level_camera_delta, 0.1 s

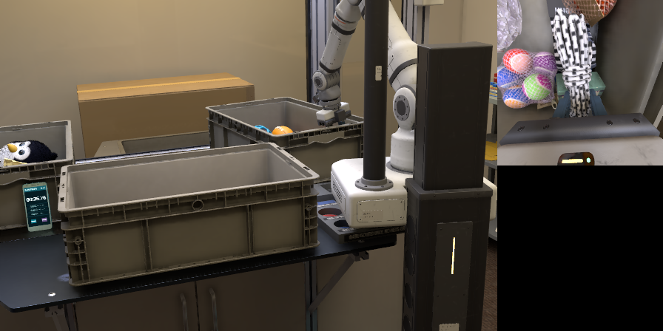R 290 503 1969, 20 98 6, 84 -21 51, 33. Base. Camera 626, -1 28 96, 100 5 0

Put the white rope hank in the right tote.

R500505500500500500530 B500500500
